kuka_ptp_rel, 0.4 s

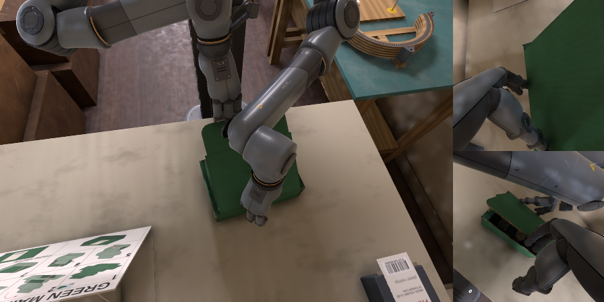R joints 34 49 -54 141 40 -101 74, 389 -69 1036, -32 -4 -95, 94 11 -32, 62, tips 17 7 124, 27 86 125, 6 84 124, -16 87 121. L joints 52 5 -51 58 36 -83 -2, 596 -8 904, -22 50 -84, -56 64 53, 94, tips 17 8 123, 29 -103 125, 6 -102 125, -18 -102 121. Torso joints 772. Base. Camera 776 -147 1520, -45 10 -89, 20 98 1

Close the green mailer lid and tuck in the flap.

R: PTP_REL {A1 -0.52, A2 0.26, A3 -0.38, A4 0.23, A5 -1.04, A6 0.77, A7 0.08}
R: GRIP(64.5)
R: SET_middle({middle_x 0.0, middle_y 1.5, middle_z 0.2})
L: PTP_REL {A1 -0.03, A2 0.05, A3 0.02, A4 0.08, A5 0.00, A6 -0.03, A7 0.00}
L: GRIP(93.0)
